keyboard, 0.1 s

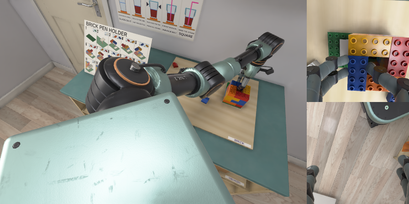R 296 845 -319, 0 100 0, 2 0 100, 126, tips 0 -75 146, 12 74 147, -12 74 147. L 454 557 495, 5 100 1, -44 3 -90, 25, tips 0 21 144, 12 -21 146, -12 -21 145. Base. Head 71 55. Camera 1454, 0 82 57, 100 0 0

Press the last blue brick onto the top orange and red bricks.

L> f3 l2 x15
